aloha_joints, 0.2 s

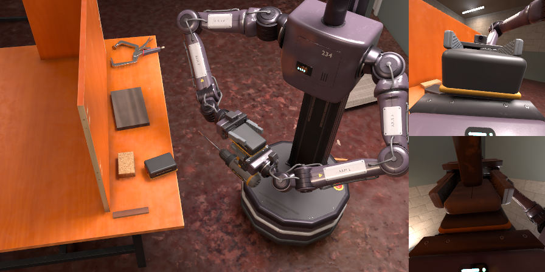R joints 75 69 -122 116 33 39 64, 415 -69 281, 21 97 14, -98 21 -3, 74. L joints 54 33 -95 88 4 50 -125, 408 -111 214, -21 -97 14, -98 21 0, 62. Torso joints 592. Camera 1380 408 1423, -56 -39 -73, -58 81 1
[0.950, 0.582, -1.656, 1.540, 0.077, 0.872, -2.188, 0.56, 1.304, 1.203, -2.137, 2.019, 0.580, 0.675, 1.124, 0.67, 0.592]

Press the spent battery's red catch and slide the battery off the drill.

[0.958, 0.574, -1.668, 1.549, 0.065, 0.834, -2.193, 0.47, 1.317, 1.205, -2.116, 2.061, 0.582, 0.647, 1.136, 0.58, 0.592]
